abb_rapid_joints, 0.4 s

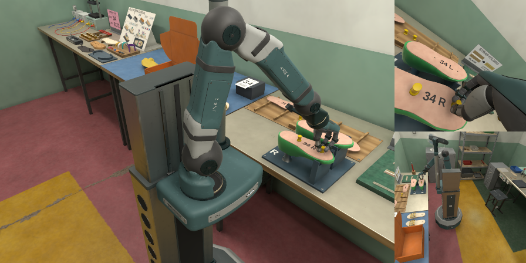R joints -69 4 134 5 0, 200 418 132, 0 0 -100, 35 94 0, 4, tips 16 37 124, 24 55 125, 6 57 125. Torso joints 540. Base. Camera 558 -409 748, -65 52 -55, 64 77 -4
MoveAbsJ [-69.5,3.6,133.8,5.4,0.2], vmax, fine, tool0;
g_MoveTo 4.4;
Set_thumb [15.5,36.8,124.2];
Set_index [23.9,55.2,125.1];
Set_middle [6.5,57.3,125.2];
Set_torso [539.9];
Set_base [0.0,0.0,0.0];

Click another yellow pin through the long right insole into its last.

MoveAbsJ [-69.6,3.2,133.5,6.3,0.3], vmax, fine, tool0;
g_MoveTo 0.0;
Set_thumb [15.4,43.6,122.3];
Set_index [23.1,52.2,124.1];
Set_middle [6.1,53.0,123.7];
Set_base [-0.3,0.0,0.0];
